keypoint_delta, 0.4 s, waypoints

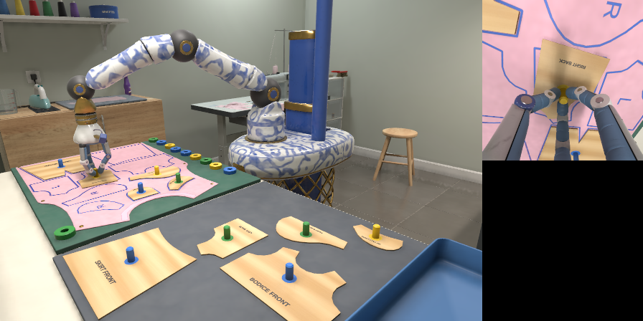R -468 343 978, 0 100 1, -95 0 -30, 10, tips 0 -12 148, 12 7 148, -12 7 148. Base. Camera 386, -1 32 95, 100 3 0

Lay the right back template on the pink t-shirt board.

R498469501490499497510499503t500507495i489494493m511494493 B500500500
